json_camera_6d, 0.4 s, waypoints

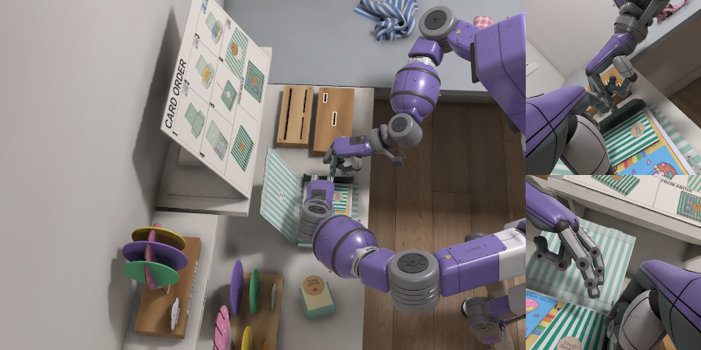R 182 -1 1812, -34 68 65, -93 -34 -13, 0, tips 21 44 81, 17 48 125, 6 44 74, -10 40 66. L 157 76 1751, 11 34 94, -9 94 -33, 84, tips 15 21 118, 21 -114 119, 5 -41 64, -13 -116 116. Base. Camera 1596, -9 -53 -84
{"right": {"position": [0.182, -0.001, 1.812], "rotation": [-0.131, 0.647, -0.751, -0.930, -0.343, -0.134], "gripper": 0.000, "thumb": [0.021, 0.044, 0.081], "index": [0.017, 0.048, 0.125], "middle": [0.006, 0.044, 0.074], "ring": [-0.010, 0.040, 0.066]}, "left": {"position": [0.157, 0.076, 1.751], "rotation": [0.990, 0.047, -0.132, -0.089, 0.941, -0.327], "gripper": 0.084, "thumb": [0.015, 0.021, 0.118], "index": [0.021, -0.114, 0.119], "middle": [0.005, -0.041, 0.064], "ring": [-0.013, -0.116, 0.116]}, "base": [0.000, 0.000, 0.000]}

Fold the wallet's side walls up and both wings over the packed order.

{"right": {"position": [0.176, -0.009, 1.812], "rotation": [-0.134, 0.587, -0.799, -0.962, -0.270, -0.037], "gripper": 0.000, "thumb": [0.021, 0.044, 0.081], "index": [0.017, 0.050, 0.125], "middle": [0.006, 0.044, 0.074], "ring": [-0.010, 0.040, 0.066]}, "left": {"position": [0.156, 0.075, 1.739], "rotation": [0.990, 0.046, -0.132, -0.075, 0.971, -0.225], "gripper": 0.083, "thumb": [0.015, 0.021, 0.118], "index": [0.021, -0.115, 0.119], "middle": [0.005, -0.040, 0.064], "ring": [-0.013, -0.116, 0.116]}, "base": [0.000, 0.000, 0.000]}
